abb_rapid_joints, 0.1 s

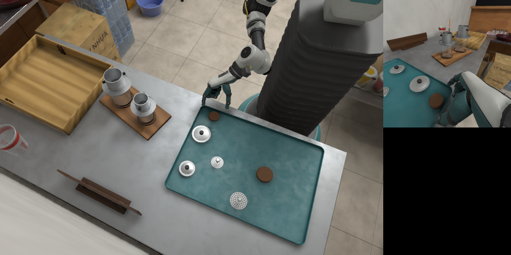R joints -25 23 120 -23 -71 117, 339 -407 52, 54 3 -84, 5 -100 0, 53, tips 16 1 125, 15 94 126, 6 44 75, -10 40 66, -21 40 59. Torso joints 379. Base. Camera 902 -380 943, -44 -10 -89, -21 98 0
MoveAbsJ [-24.8,23.2,119.8,-23.3,-71.2,116.6], vmax, fine, tool0;
g_MoveTo 52.6;
Set_thumb [15.5,1.2,124.6];
Set_index [15.3,93.9,125.7];
Set_middle [6.1,43.6,74.5];
Set_ring [-9.8,40.0,65.8];
Set_little [-21.1,39.5,59.4];
Set_torso [379.3];
Set_base [0.0,0.0,0.0];

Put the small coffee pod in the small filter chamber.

MoveAbsJ [-22.4,21.2,116.8,-24.4,-69.6,114.9], vmax, fine, tool0;
g_MoveTo 40.8;
Set_thumb [15.1,8.5,124.3];
Set_index [15.3,86.4,125.3];
Set_middle [6.1,43.3,74.9];
Set_ring [-9.8,39.9,65.7];
Set_little [-20.8,39.6,59.5];
Set_base [0.0,0.1,0.0];
